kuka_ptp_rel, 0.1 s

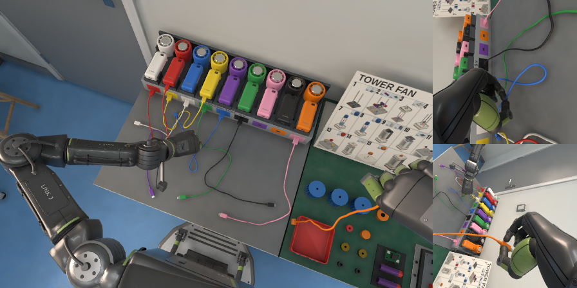R joints 147 51 -74 89 124 -98 -29, 329 -216 546, 52 -11 -85, 21 98 1, 1, tips 17 35 107, 18 58 108, 7 45 63, -10 43 56, -22 42 51. L joints 93 65 -114 132 36 -44 20, 433 192 32, 42 23 -88, -48 88 0, 0, tips 18 -38 107, 19 -51 108, 7 -44 68, -10 -40 60, -21 -40 55. Torso joints 338. Base. Camera 176 1 951, 30 10 -95, 35 -94 1

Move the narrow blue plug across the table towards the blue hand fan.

R: GRIP(0.6)
L: PTP_REL {A1 1.43, A2 0.24, A3 -0.46, A4 0.25, A5 6.42, A6 1.21, A7 -2.91}
L: SET_middle({middle_x 0.0, middle_y 0.0, middle_z -0.9})
L: SET_little({little_x -0.3, little_y 0.1, little_z -1.3})
